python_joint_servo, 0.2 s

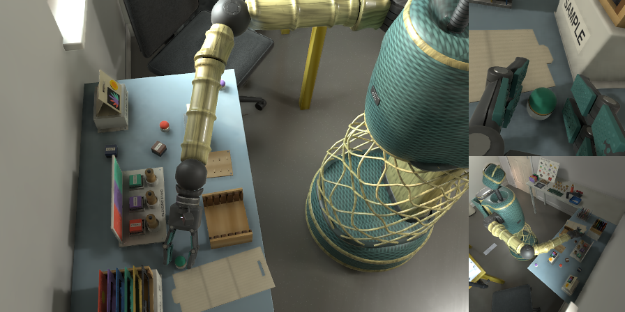R joints 94 8 70 80 94 15 5, 844 343 38, 30 78 -55, 93 -36 -1, 51. Torso joints 538. Camera 763 769 1240, -9 -51 -85, -98 18 -1
arm.servo_j([1.648, 0.131, 1.220, 1.399, 1.638, 0.268, 0.089])
arm.gripper.move(0.051)
torso.move(0.538)

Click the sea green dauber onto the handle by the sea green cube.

arm.servo_j([1.645, 0.126, 1.217, 1.393, 1.633, 0.264, 0.093])
